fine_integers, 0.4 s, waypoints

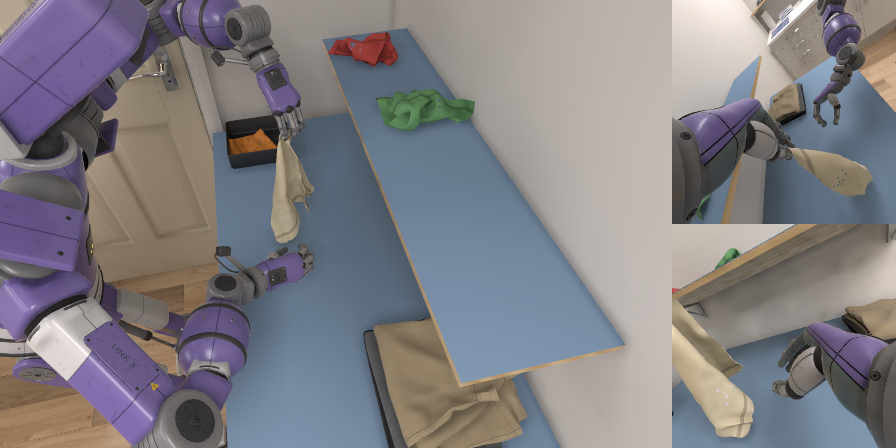R 433 -3 891, 25 80 -55, 97 -22 11, 23, tips 15 28 125, 21 66 126, 4 66 126, -13 66 122. L 468 148 1111, 13 1 -99, -28 96 -2, 0, tips 14 -42 126, 23 -50 126, 4 -50 127, -13 -47 122. Base. Camera 416 -625 1700, 13 64 -76, 97 -23 -3
43347,-273,89119,-18181,-15480,-10890,2278,1508,2791,12463,2061,6573,12582,368,6565,12569,-1254,6643,12188,46846,14816,111101,-4223,29845,-54,0,1381,-4160,12556,2300,-5016,12564,394,-5027,12652,-1293,-4693,12203,0,0,0

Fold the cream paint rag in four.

43753,-437,89232,-18089,-15453,-10601,2290,1525,2799,12464,2058,6579,12581,372,6507,12543,-1272,6682,12196,46694,14778,111061,-904,29948,-215,0,1646,-6169,11830,2041,-3957,12128,439,-4346,12318,-1291,-4731,12201,-9,-20,0
